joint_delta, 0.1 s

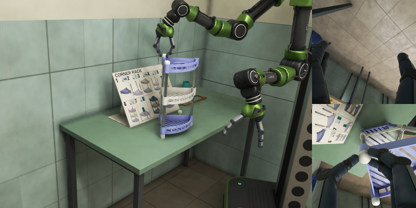R joints -35 44 69 -15 -78 -156, 652 142 387, -3 0 -100, -99 -16 3, 16, tips 0 -18 145, 12 15 146, -12 15 146. L joints 50 -15 110 -27 -105 -44, 244 489 147, 22 24 -94, -97 -8 -25, 126, tips 0 75 145, 12 -74 147, -12 -74 147. Torso joints 734. Base. Camera 360 1624 660, 20 -92 -34, -97 -23 5

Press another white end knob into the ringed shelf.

R499497506499498500504t500498500i500503500m500503500 L501500502500499499500 B500500500
